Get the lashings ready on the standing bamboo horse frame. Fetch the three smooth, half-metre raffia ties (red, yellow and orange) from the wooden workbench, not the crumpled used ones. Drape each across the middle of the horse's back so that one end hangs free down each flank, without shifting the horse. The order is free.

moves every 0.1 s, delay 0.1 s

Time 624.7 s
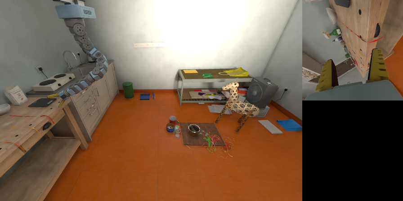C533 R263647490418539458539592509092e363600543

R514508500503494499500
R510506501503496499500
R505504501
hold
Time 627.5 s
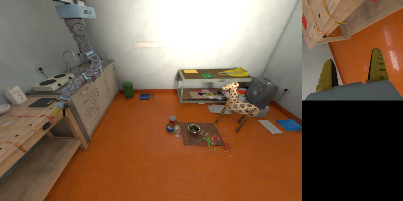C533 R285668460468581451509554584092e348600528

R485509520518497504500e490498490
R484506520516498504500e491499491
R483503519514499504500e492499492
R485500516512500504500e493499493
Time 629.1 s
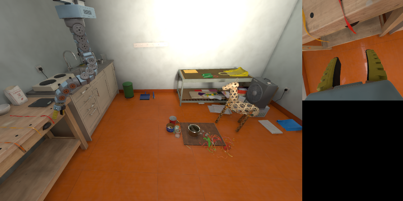C533 R269678474461590481503522597067e337604523

R469533503500499499481
R471527503
R475521503
R477514502
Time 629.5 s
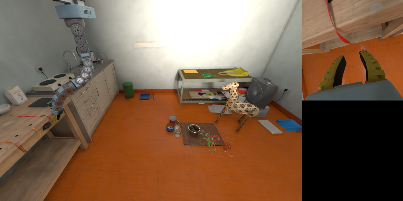C533 R254692476461590481503522598042e319614524

R479510501
R481508501
R486506501499500500500
R492503501
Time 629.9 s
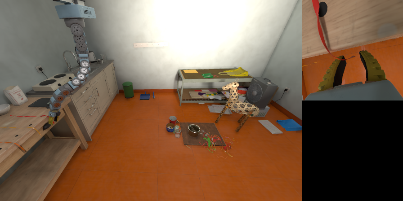C533 R247696476461590481503522598042e312615524

hold
hold
R499499499500500500460
R499500499500500500460
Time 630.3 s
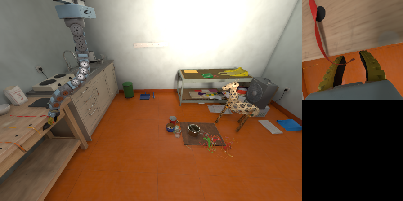C533 R246696476461590480503523597042e310616525

R500500500500500500460
R500500500500500500469
hold
hold
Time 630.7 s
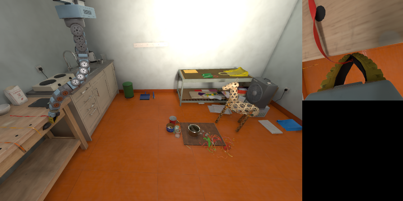C533 R246696476461590480503522597000e310616525

hold
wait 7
R504494500
R509486500
R517477498e525488495
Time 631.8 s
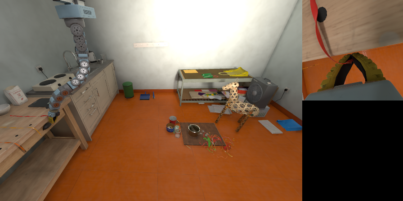C533 R247694476461590480503523597000e313615524

R524470497500499500500e532483494
R531466495500497500500e537480495
R532464493501495501500
R536466489501494500500
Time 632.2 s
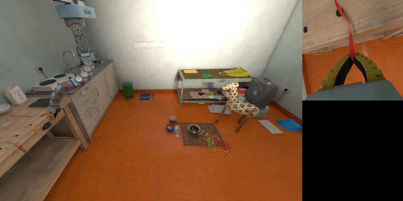C533 R257680474462590477499524597000e328606522

R538466487501492500500
R537466486500491501500
R538468485500491500500
R538468485500491500500
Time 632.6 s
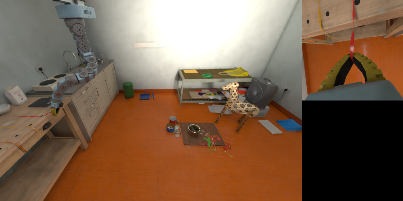C533 R273664468465589472487525596000e342596522

R538468485500490500500
R536469486500491500500
R534472486500492500500
R533472487500492500500e517491503
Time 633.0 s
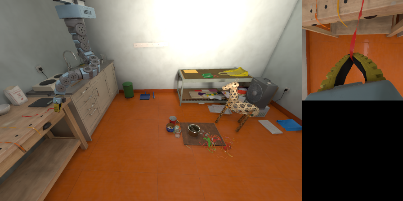C533 R289650462469589466474526593000e353587522

R534471488500491500500e514501506
R536470486500491501500e511506505
R537468484500491500500e512498501
R539467484500490500500
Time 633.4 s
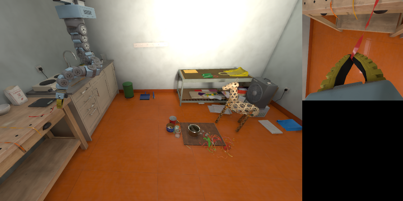C533 R304637456473588462462527588000e358587524

R539467485500490500500
R538467482500489500500
R537469479501488500500
R536470476501488501500
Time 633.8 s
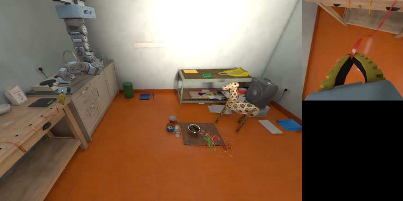C533 R320622448479588458448527581000e365579520

R533471471500487501500
R532474468501485501500
R532475466501484502500
R534475467501485501500
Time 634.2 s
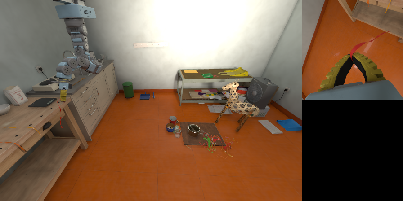C533 R335610435486588455432524569000e367572511

R534475469501485501500
R536475470500485501500
R537476470500485501500
R538476471500485501500
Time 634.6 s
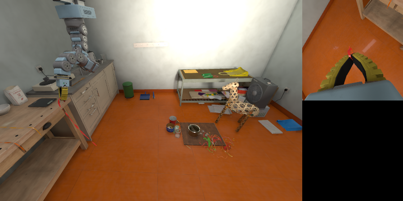C533 R348600422492588454419521555000e367565503

R538475472500485501500
R539476474499485501500
R541475475499485501500
R542476477499485501500
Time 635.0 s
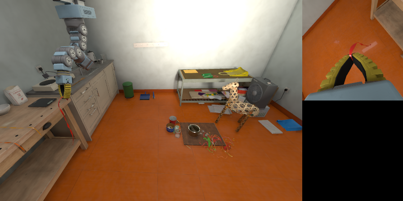C533 R364590410499589454409518537000e365555492

R541478479499485500500
R541479481500486500500e494475475
R539479483500487500500e499474473
R538479484499488500500e504474477
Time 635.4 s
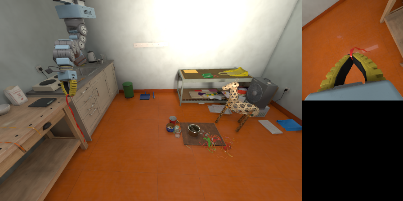C533 R384578398507589454402515514000e362540477

R536482486499488501500e505470479
R536483487499489500500e507470483
R527486491499492500500e507475488
R518490495499494500500e504481493
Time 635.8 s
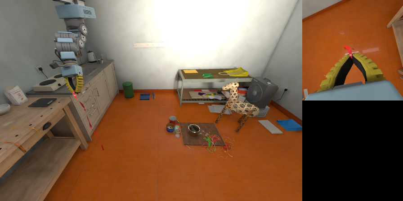C533 R399571392512588455401513499000e365527469

R509495497e502490496
hold
hold
hold
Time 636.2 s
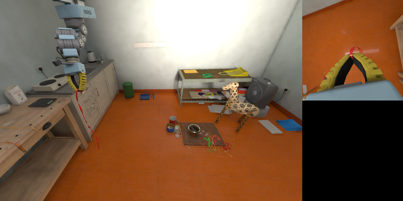C533 R403569391514588455401513495000e365524468

hold
hold
hold
hold
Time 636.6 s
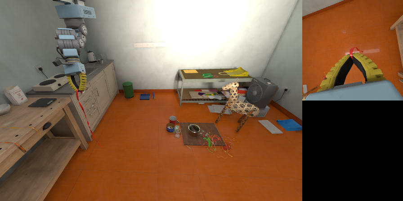C533 R403569391514588455401513495000e365524468

hold
hold
hold
hold
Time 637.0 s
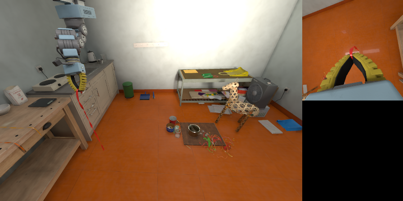C533 R403569391514588455401513495000e365524468

hold
hold
hold
hold
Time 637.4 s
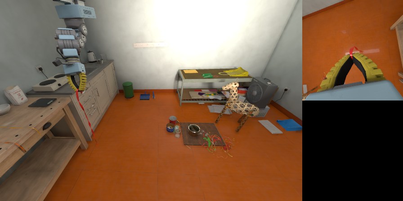C533 R403569391514588455401513495000e365524468

hold
B500501501
B500503503
B500506505
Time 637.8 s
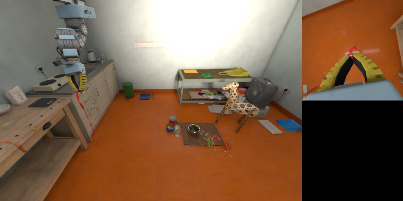C533 R403569391514588455401513494000e366524468

B500508507
B500510509
B500513511
B500516513
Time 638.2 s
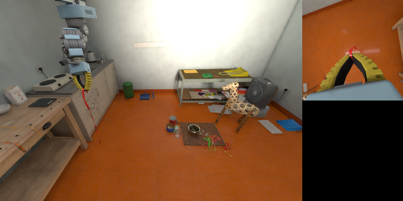C533 R412569392515588455401513492000e374524469

B501518515
B501521517
B501523519
B502526521
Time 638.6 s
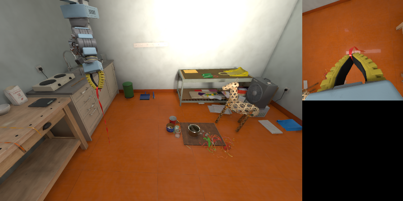C533 R428569395517588456402513488000e386524470

B503528523
B503531525
B503534527
B505537528
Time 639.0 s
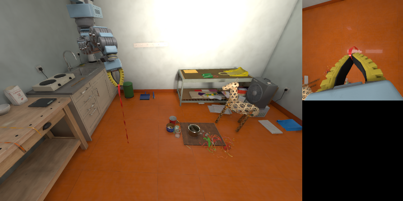C533 R459569402521588457403513480000e414524474

B507539530
B508541531
B509544533
B511547534
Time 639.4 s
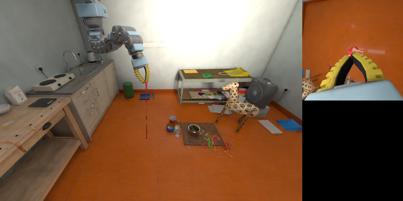C533 R491569410524588459405513472000e437524477

B513549536
B515551537
B517553538
B519555539
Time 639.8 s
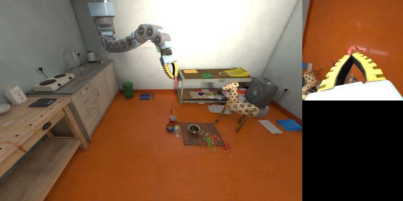C533 R540569425529588463409513461000e483524486

B522557541
B525558542
B528559542
B530560543
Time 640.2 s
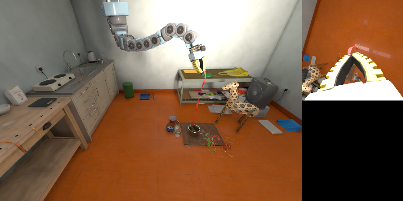C533 R589569443534588467415513449000e525524496

B533561544
B536561545
B538561545
B541560545
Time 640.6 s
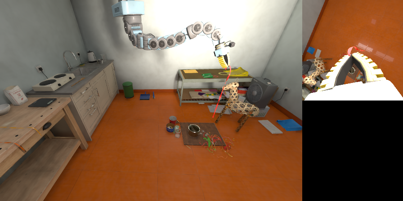C533 R639569465538588471423513438000e570524508

B544558546
B547558546
B549557546
B551556546
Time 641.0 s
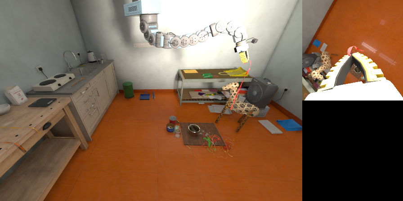C533 R683569487541588476431513429000e603524519

B552553546
B554551546
B556549546
B557546546
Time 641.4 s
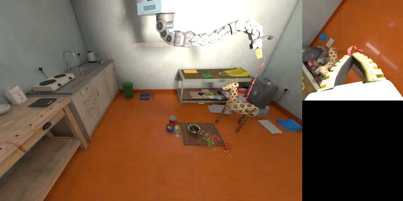C533 R730569515544588482442513420000e646524535

B557543545
B558541545
B558538544
B558534543
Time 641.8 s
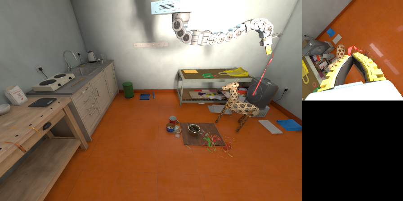C533 R776569547546588490455513412000e694524556

B558532543
B557529542
B555526541
B554524539
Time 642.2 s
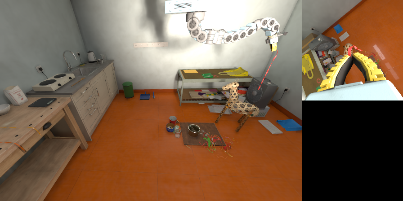C533 R805569572547588495466513407000e719524568

B553521539
B551518537
B549516536
B547514535
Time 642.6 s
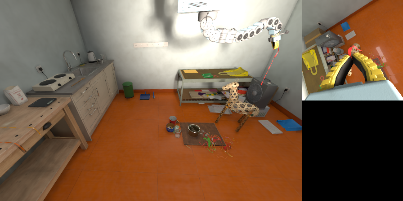C533 R831569597547588501477513404000e746524583

B545512534
B542510532
B539508530
B537507528
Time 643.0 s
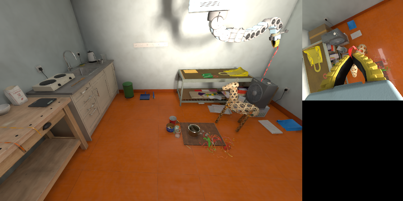C533 R851569622547588506488513402000e770524600

B535506527
B532504525
B529503523
B526503521
